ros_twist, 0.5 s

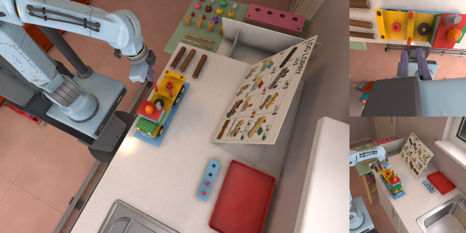R 435 158 215, 23 7 -97, 26 -96 0, 16. Base. Camera 709 -151 769, -21 32 -92, 90 42 -6

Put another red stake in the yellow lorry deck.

twist: {linear: {x: 0.202, y: -0.149, z: -0.039}, angular: {x: 0.00, y: 0.00, z: 0.00}}
gripper: {position: 0.017}
cmd_vel: {linear: {x: 0.000, y: 0.000}, angular: {z: 0.000}}
